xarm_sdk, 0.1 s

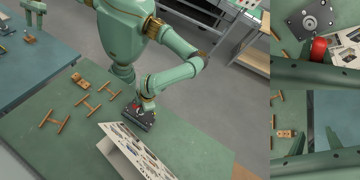R 465 -272 311, 46 8 -88, 18 -98 0, 51. L 461 421 191, 0 0 -100, 65 76 0, 20. Base. Camera 772 482 798, -52 -20 -83, -54 83 14
right.set_servo_cartesian([464.8, -272.2, 310.7, 180.0, -27.9, 10.4])
right.set_gripper_position(392)
left.set_servo_cartesian([461.2, 420.7, 191.0, -180.0, -0.3, 139.8])
left.set_gripper_position(151)
base.move(0.0, 0.0, 0.0)

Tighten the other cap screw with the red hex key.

right.set_servo_cartesian([464.8, -272.3, 310.8, 180.0, -27.9, 10.4])
left.set_servo_cartesian([460.9, 420.5, 191.1, -180.0, -0.3, 139.7])
left.set_gripper_position(4)
